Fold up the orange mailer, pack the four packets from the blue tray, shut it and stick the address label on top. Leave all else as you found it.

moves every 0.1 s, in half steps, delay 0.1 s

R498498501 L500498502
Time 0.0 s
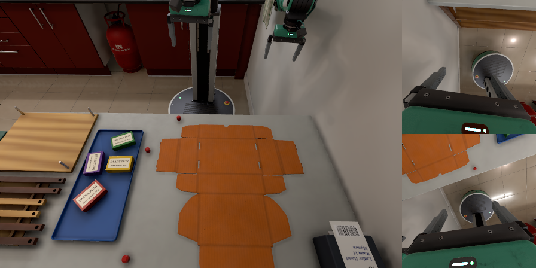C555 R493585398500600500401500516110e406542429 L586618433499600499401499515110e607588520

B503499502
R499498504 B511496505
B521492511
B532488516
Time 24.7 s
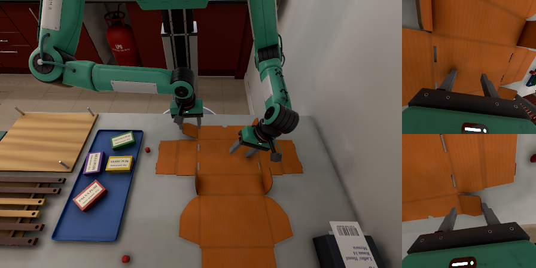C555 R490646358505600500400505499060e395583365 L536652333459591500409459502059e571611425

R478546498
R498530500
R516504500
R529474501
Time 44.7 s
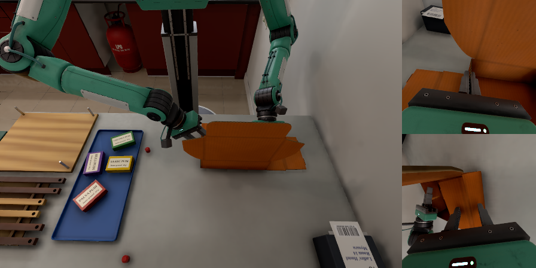C555 R505640338557582498418558503042e384573361 L559645324497550413400500504002e593604458

R504518501501500537500
R500518500503500538500
R500518500503500538500
R498522500501500537500
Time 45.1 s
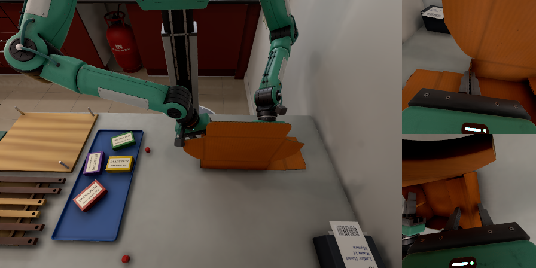C555 R506644338534594499406534504043e397569355 L559645324497550413400500504002e593604458

R498522500501498537500
R498522501501500537500
R498520501501500535500
R498512501502500525500
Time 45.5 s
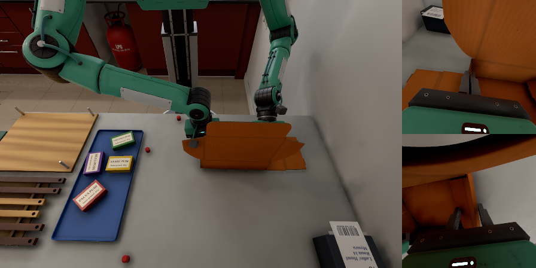C555 R506648338508600499400508504043e412566352 L559645324497550413400500504002e593604458

R498504500
hold
hold
R481500501500500502460
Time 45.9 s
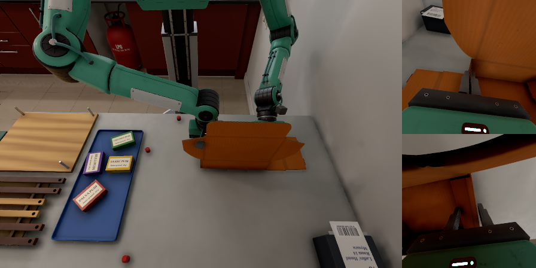C555 R506649338501600500400501504043e418565351 L559645324496550413400500504002e593604458

R468500502500500502460
R473500501500500500467
hold
R488500499500500498500
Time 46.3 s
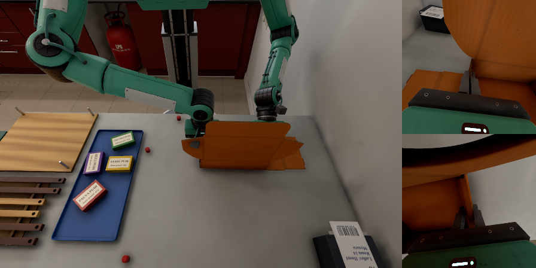C555 R503649338502600500400502503018e415565351 L558645324496550413400499505002e593604458

R490500499500502494500
R492500500501502490500
R496500501499500487500
hold
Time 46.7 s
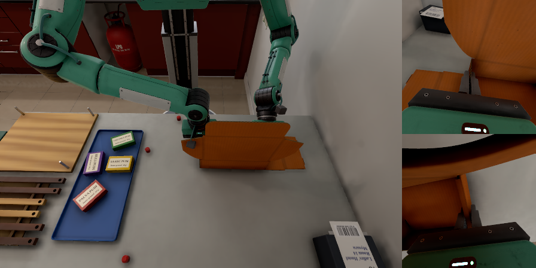C555 R502649338507600500400507503011e411566351 L558645324496550413400499505002e593604458

R494500500500502494500
R494500500500502500500
R494502500501502504500
R496502501500502508500
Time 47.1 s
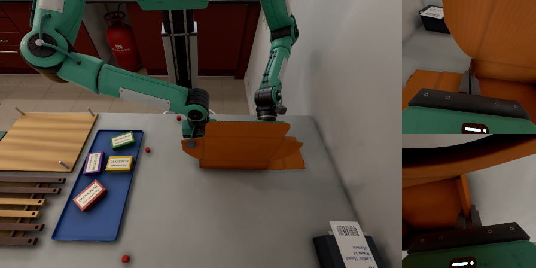C555 R502649338505600500400505503011e411566351 L558645324496550413400499505002e593604458

R496502499499500510500
R496502499500500506500
hold
hold
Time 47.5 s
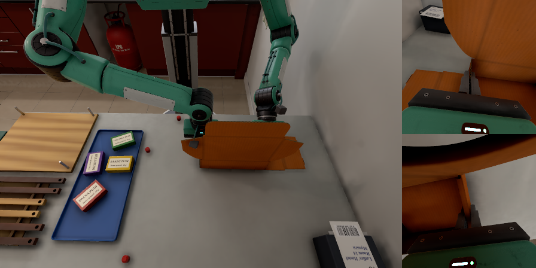C555 R502649338501600500400501503009e414565351 L558645324495550413400499505002e593604458

R497508497485502500500
R496514493469502500500
R496518491458500502500
R496522491456502501500
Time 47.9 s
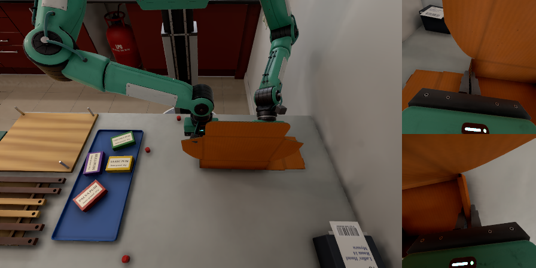C555 R502649337500599486400500503009e415564351 L558645324496550413400499505002e593603458

R496524493456502501500
R497528495456502501500
R497530495458502502500
R496534499463502501500
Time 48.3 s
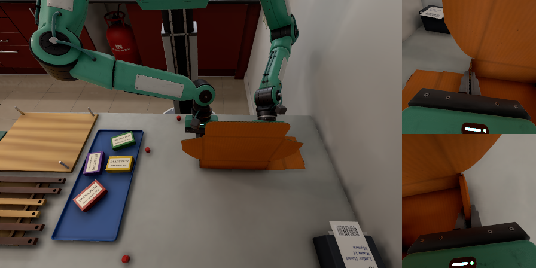C555 R502650335499590456400500503010e417564351 L558645324496550413400499505002e593603458

R497536503473502501500
R497538505
R496532507
R496534507
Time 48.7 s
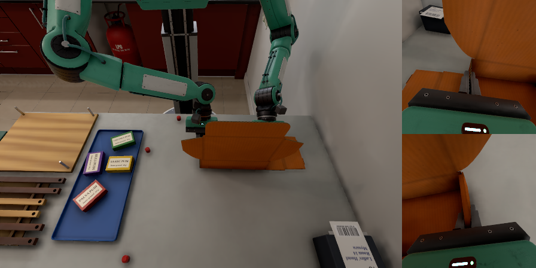C555 R502652334498583444400500503010e420567352 L558645324496550413400499505002e593603458

hold
hold
L500500498500500500500
hold
hold
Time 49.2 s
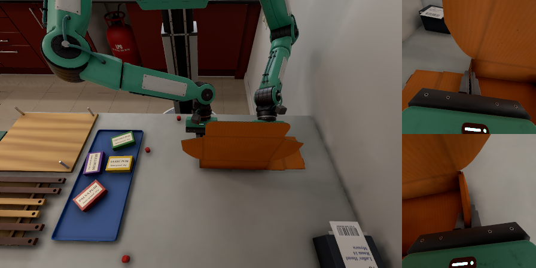C555 R502652334498583444400500503009e420567352 L558645324495550414400499505002e593603458

L502502500
L500500500500500500500
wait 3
R496528507 L500500500500500500540
R496514507
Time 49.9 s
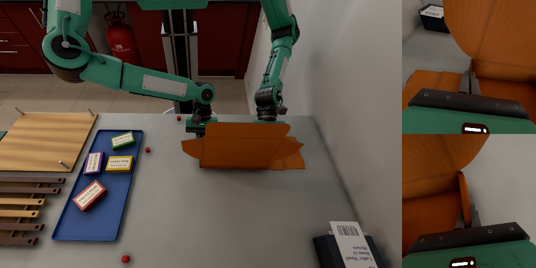C555 R502652334498583444400500503009e420567352 L558645324495551414400499505002e594603457

R496500507 L501494504498500500500
R497496505 L502474525495498497500
R495496503 L499450545
R482494497496502499500 L484442537500500500500
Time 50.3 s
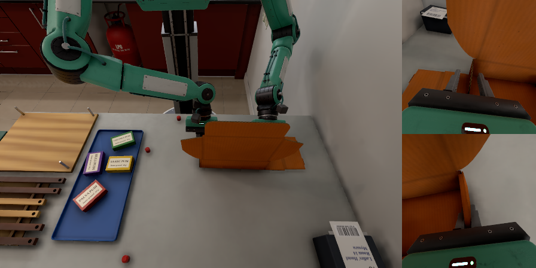C555 R502652334498583444400500504009e420567352 L559643326496550413400500504042e594603460

R468494490498504500500 L470448511504504501500
R455498480500504500500 L459466483506506501500
R447500474500506500500 L453482467510508502500
R439500472500506500500 L448490462515508504500
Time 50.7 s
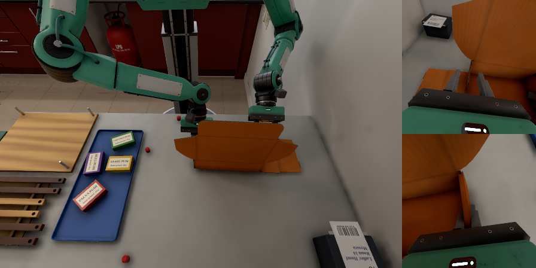C555 R496651332496582443400500506009e415565351 L554633329494552415400499507042e597601460

R434498475500508500500 L446490459520510503500
R430498474498508500500 L444492455526512505500
R431500472498508500500 L448496454531512506500
R433500471500508500500 L449498456535512507500
